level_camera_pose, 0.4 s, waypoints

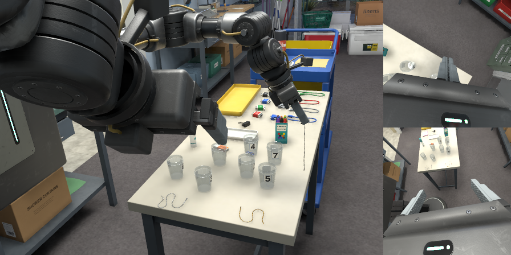R -40 181 385, 24 67 71, 96 -3 -29, 110. L 274 421 918, 50 87 -3, -7 1 -100, 2. Camera 655, -3 42 91, 100 8 0
R490545346524567571596497471110 L568605480550587497493501400002

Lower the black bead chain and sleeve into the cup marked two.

R490545346524567570596497471110 L543599497550587494487500401000
